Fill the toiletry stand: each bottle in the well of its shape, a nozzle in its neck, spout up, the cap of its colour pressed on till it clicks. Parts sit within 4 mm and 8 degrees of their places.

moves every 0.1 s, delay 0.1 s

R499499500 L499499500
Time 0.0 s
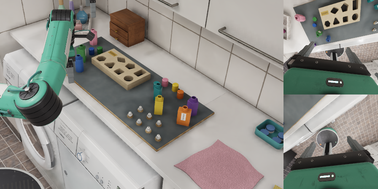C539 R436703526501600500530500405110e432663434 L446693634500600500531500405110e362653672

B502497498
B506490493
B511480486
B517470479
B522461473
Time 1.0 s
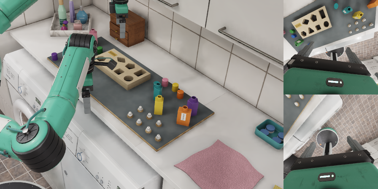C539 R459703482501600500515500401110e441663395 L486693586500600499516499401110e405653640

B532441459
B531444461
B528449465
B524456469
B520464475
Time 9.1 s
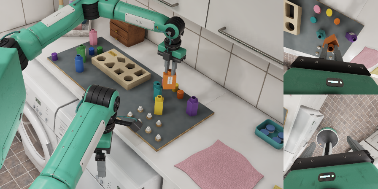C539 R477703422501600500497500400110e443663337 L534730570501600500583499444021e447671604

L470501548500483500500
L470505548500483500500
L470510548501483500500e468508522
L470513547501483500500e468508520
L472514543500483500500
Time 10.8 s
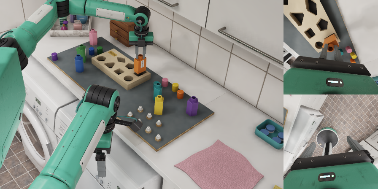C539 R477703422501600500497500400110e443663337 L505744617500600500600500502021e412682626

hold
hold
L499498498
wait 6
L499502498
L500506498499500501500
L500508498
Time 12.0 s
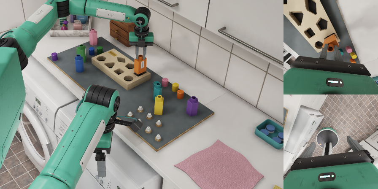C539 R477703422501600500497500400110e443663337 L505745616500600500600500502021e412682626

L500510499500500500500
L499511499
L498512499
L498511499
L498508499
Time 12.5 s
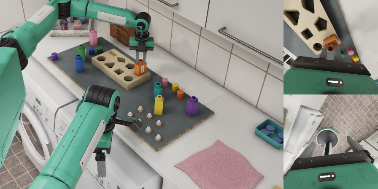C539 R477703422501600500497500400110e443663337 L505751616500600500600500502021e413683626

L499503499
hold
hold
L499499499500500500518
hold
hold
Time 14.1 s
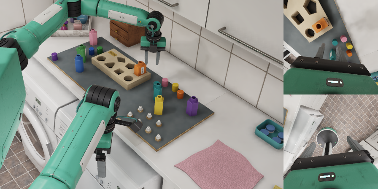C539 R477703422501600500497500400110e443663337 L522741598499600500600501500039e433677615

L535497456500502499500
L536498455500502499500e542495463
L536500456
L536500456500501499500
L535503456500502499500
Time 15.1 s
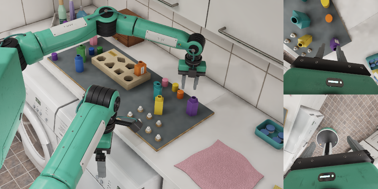C539 R477703422501600500497500400110e443663337 L558743558500600500600500495039e468679579

L507511490
L502508497
L500503500
hold
hold
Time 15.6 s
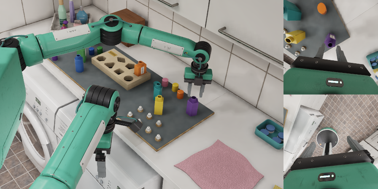C539 R477703422501600500497500400110e443663337 L563748553500600500600500493039e472682571

hold
L498499500
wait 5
L498499501
hold
hold
hold
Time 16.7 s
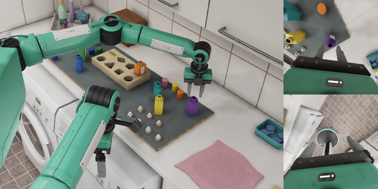C539 R477703422501600500497500400110e443663337 L563748553500600500600500493039e472682572

L498505500
L498510500
L498513500
L498511500
L498507500
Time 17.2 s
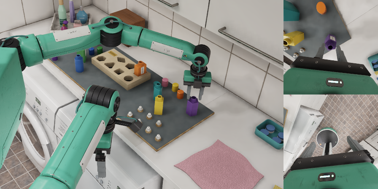C539 R477703422501600500497500400110e443663337 L563753553500600500600500493039e472684572

hold
L499500500
L499499500501500500461
hold
L498499500500500500500
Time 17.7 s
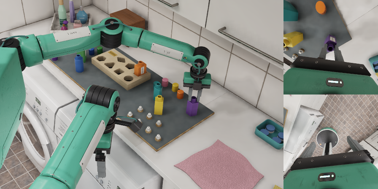C539 R477703422501600500497500400110e443663337 L563754553500600501600500493021e472685571

L498499500
L497497501
L493488505
L488477512
L479470524500499500500
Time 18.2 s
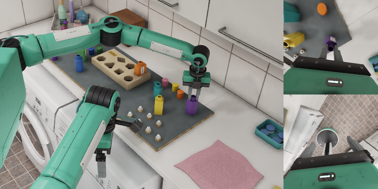C539 R477703422501600500497500400110e443663337 L561750555500600500600500493021e470683576

L470469534e477479538
L466469539e472479541
L465469539
L465472540500499500500
L464476541
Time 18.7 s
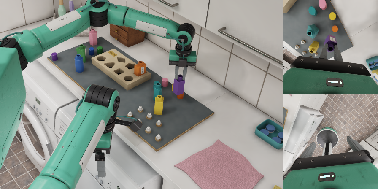C539 R477703422501600500497500400110e443663337 L544735574501600500600499494021e453673597

L463482542500499501500
L462487543500499501500
L461490544
L461490545500499500500
L461490544
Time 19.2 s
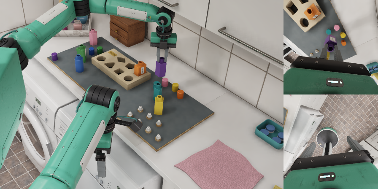C539 R477703422501600500497500400110e443663337 L526730594501600500600499496021e437672612

L461490544500499500500e462504523
L461493543
L461495543500499501500
L462498542
L465501540
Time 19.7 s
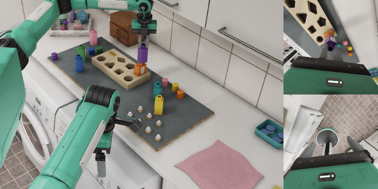C539 R477703422501600500497500400110e443663337 L503727619500600500600500497021e410678626

L470513533500499500500
L477524524
L486530514
L493529507
L496523502
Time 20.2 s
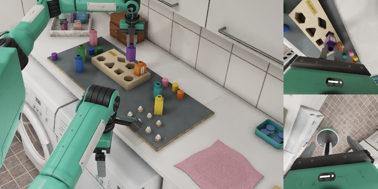C539 R477703422501600500497500400110e443663337 L493739630500600500600500498021e400685629

L497515500
L498506499
hold
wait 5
L499498498
hold
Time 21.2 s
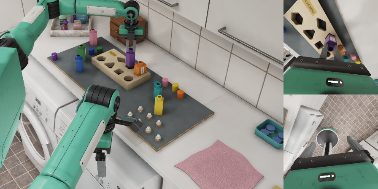C539 R477703422501600500497500400110e443663337 L493744630500600500600500498021e399686629

hold
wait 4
L499502499
L499506499501500499500
L499509499
L499510499
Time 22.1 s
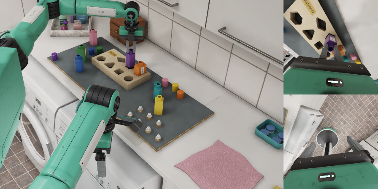C539 R477703422501600500497500400110e443663337 L493745630501600500600499498021e399686629

L499512499
L499513499
L499511499
L499507498
L499503498
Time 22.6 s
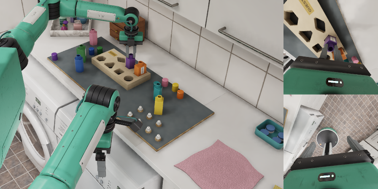C539 R477703422501600500497500400110e443663337 L493753630501600501600499498021e400687629

hold
hold
hold
L499500499500500500518
hold
hold
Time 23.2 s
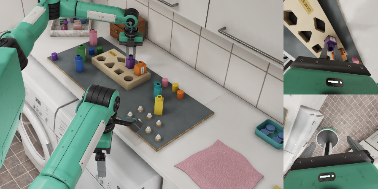C539 R477703422501600500497500400110e443663337 L493753630501600501600499499024e400687629

hold
L499491498
L499479497
L504472489500501500500
L511475476e516488495
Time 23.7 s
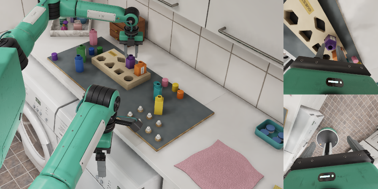C539 R477703423501600500497500400110e443663337 L493750630501600501600499498039e400687629

L520482462500502500500e526484492
L525488454500502500500
L526494449500502500500
L526496448500502500500
L526499449500502500500
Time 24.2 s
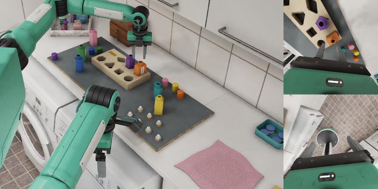C539 R477703422501600500497500400110e443663337 L504741611501600501600499495039e412681626

L526500449499502500500e540487479
L525502450499502500500
L524503452500502500500
L520507459500502500500
L517510467
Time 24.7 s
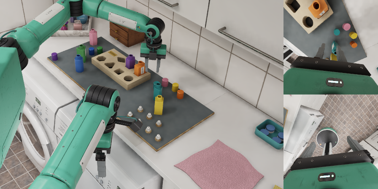C539 R477703422501600500497500400110e443663337 L519743586500600501600500492039e432675616

L511511477
L505511487500501499500
L501508495
L499504499
hold
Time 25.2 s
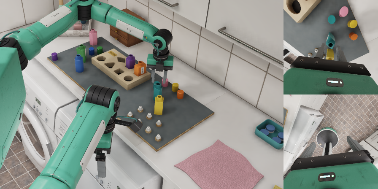C539 R477703422501600500497500400110e443663337 L525749575501600501599500490039e440676610

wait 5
L498499500
hold
L499499500
hold
hold
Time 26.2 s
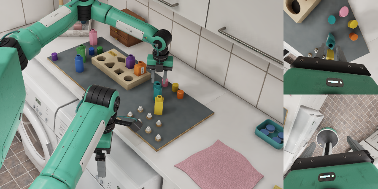C539 R477703422501600500497500400110e443663337 L525749576501600500599499490039e440677611

L499504499500500501500
L499510499
L499512500
L499510500
L499506499
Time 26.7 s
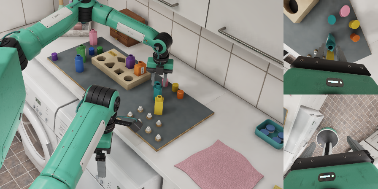C539 R477703422501600500497500400110e443663337 L525753576500600500599500490039e441678610

L499503499
hold
hold
L498499499500500500461
hold
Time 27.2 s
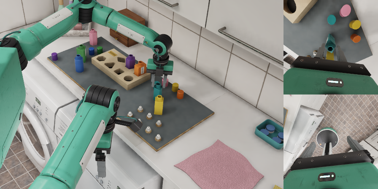C539 R477703422501600500497500400110e443663337 L525754576500600500599500490031e441679610

hold
hold
L499497501e501496498
L496488506500499500500
L491476512500497499500
L484468523500495499500
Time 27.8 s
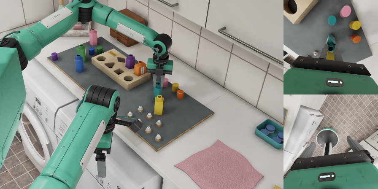C539 R477703422501600500497500400110e443663337 L525753577500600500600500490021e440677610

L479465532500494500500
L476466537500493501500
L476468538500493501500
L476469538500493500500
L476470538500493500500
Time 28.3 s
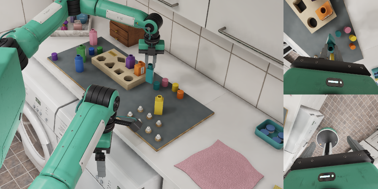C539 R477703422501600500497500400110e443663337 L514737593500600500600500501021e425676620

L475477540500493500500
L474486541501493500500e472506512
L472493543501493500500e473507511
L472496545500493500500
L471498546500493500500
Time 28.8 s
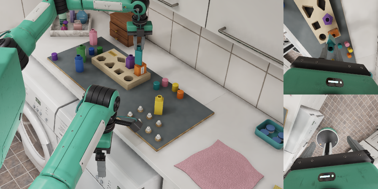C539 R477703422501600500497500400110e443663337 L501728614501600500599500514021e408679627

L471499545500493500500
L473500542501493501500
L475503538501494501500
L480514530501494500500
L484525523500494500500
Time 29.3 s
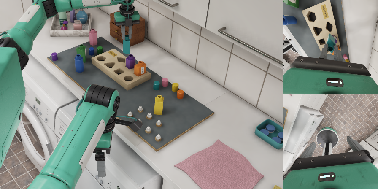C539 R477703422501600500497500400110e443663337 L486728636500600500597500526021e394686630

L489529514500495500500
L494526508500496500500
L496520503
L498512501500498499500
L498505499
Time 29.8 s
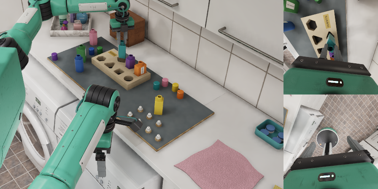C539 R477703422501600500497500400110e443663337 L481743644500600499594500534021e389690631

hold
hold
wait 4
L499498498
hold
hold
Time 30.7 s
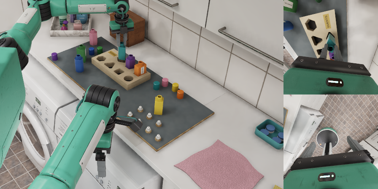C539 R477703422501600500497500400110e443663337 L481744644501600499594500535021e388691631

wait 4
L499502499500501501500
L499506499
L499509499
L499510499
L498512499
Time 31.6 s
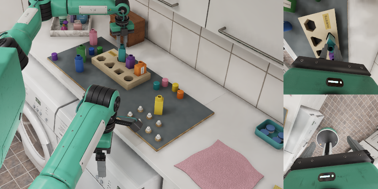C539 R477703422501600500497500400110e443663337 L481748644499600499594501534021e389690631

L499512499
L499511499
L499508499
hold
hold
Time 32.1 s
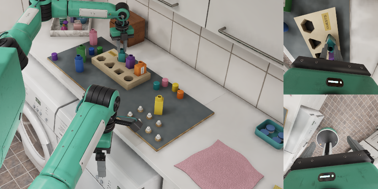C539 R477703422501600500497500400110e443663337 L481753644499600499594501534021e389691631

hold
L499500499500501500518
hold
hold
hold
L499496499
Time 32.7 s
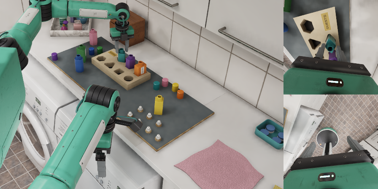C539 R477703422501600500497500400110e443663337 L481753644499600499594501533039e389691631

L498486500
L497476502
L490473511501501500500
L482477521501503500500
L475484532500503500500
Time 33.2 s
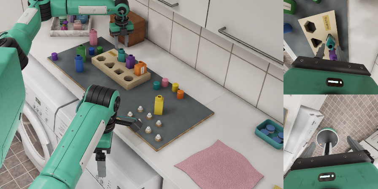C539 R477703422501600500497500400110e443663337 L478745647499600500595501532039e386692631

L470490539500503500500e483510500
L468494542500504500500e483513499
L468496542500504500500
L468497541501504500500
L467500541501503500500
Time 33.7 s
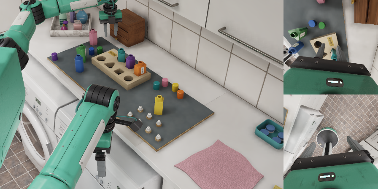C539 R477703423501600500497500400110e443663337 L464741665500600499597500526039e378696631

L467501541501503500500
L468502541501504500500
L471504538501504500500
L474506534501503500500e501503500
L478508527501502500500
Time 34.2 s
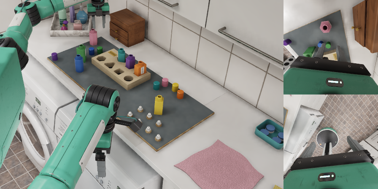C539 R477703422501600500497500400110e443663337 L447743686500600500598500520039e373699631

L484510519500502500500
L490510511
L495509505501501500500
L497505501
hold
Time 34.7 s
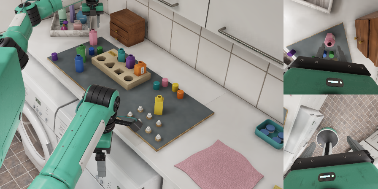C539 R477703422501600500497500400110e443663337 L440749696500600500599500516039e373699631

hold
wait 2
L498503499
L498508499
L498512499
L498512499
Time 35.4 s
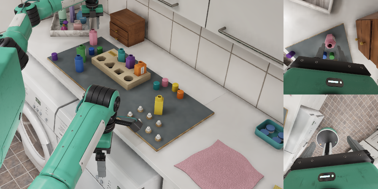C539 R477703422501600500497500400110e443663337 L440752696500600500599500516039e373700630

L498508498
L499504499
L499500499500500500500
hold
hold
